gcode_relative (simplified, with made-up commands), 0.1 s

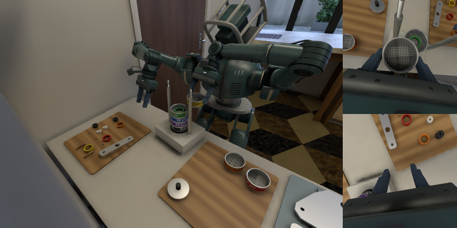R 426 -300 169, 39 -15 -91, -37 -93 0, 49. L 342 -56 215, 56 -16 -81, -28 -96 0, 76. Base. Camera 914 168 573, -69 -43 -59, -50 86 -4

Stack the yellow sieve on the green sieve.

T1 G91 G1 X18.5 Y-11.3 Z-6.9 A-0.1 B0.0 C1.9 S49.5
T2 G91 G1 X11.5 Y-13.2 Z-1.4 A0.0 B0.0 C0.0 S69.8
